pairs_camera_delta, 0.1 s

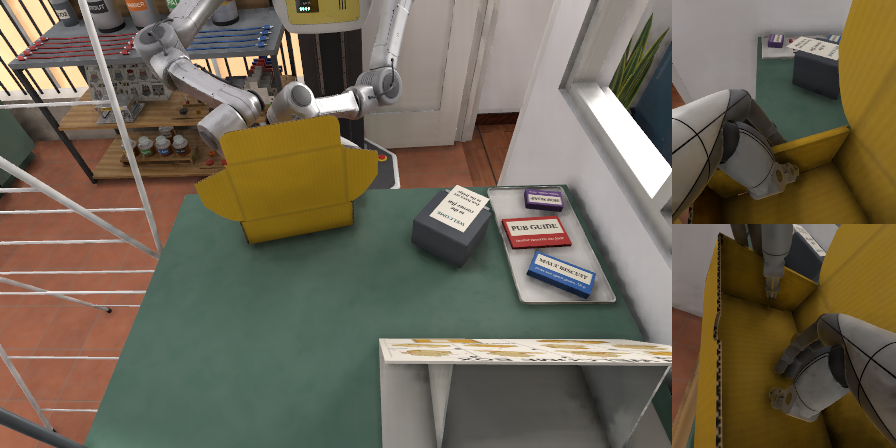R -117 -35 945, 6 70 72, 91 26 -32, 20, tips 16 35 132, 24 70 134, 7 73 135, -12 76 132. L 28 -77 941, 6 97 24, -99 9 -10, 4, tips 16 -34 132, 19 -54 135, 7 -55 134, -11 -55 130. Base. Camera 690, -7 -66 -75

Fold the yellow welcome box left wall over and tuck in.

R: position x=-6 y=-1 z=+0 rotation rx=+0.5 ry=-0.7 rz=+0.4 grip=+9 thumb thumb_x=-2 thumb_y=-6 thumb_z=+1 index index_x=+1 index_y=+4 index_z=+2 middle middle_x=+0 middle_y=+1 middle_z=+0 ring ring_x=+0 ring_y=-1 ring_z=+0 | L: position x=-2 y=+2 z=+1 rotation rx=+0.1 ry=+0.1 rz=+0.2 grip=-4 thumb thumb_x=-4 thumb_y=-24 thumb_z=-9 index index_x=+1 index_y=+19 index_z=-9 middle middle_x=-1 middle_y=+10 middle_z=-5 ring ring_x=+0 ring_y=+3 ring_z=-2 | base forward=+0 left=+0 turn_left=+0.0
